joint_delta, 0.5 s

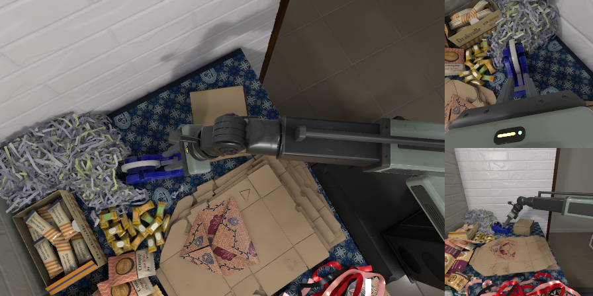R joints -56 164 10 -55 -18, 490 707 86, 21 56 -80, 94 -34 1, 25. Torso joints 512. Camera 316 651 988, 15 -9 -99, -50 -87 0

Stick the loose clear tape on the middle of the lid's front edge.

R494526476446517494
